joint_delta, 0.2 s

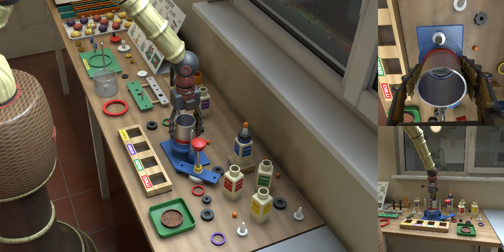R joints 6 35 30 78 0 36 67, 662 -66 959, 0 0 -100, 96 29 0, 78. Torso joints 378. Base. Camera 516 -1274 2001, 10 76 -64, 99 -12 1

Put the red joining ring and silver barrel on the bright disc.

R500506501496500496500492 B500500500
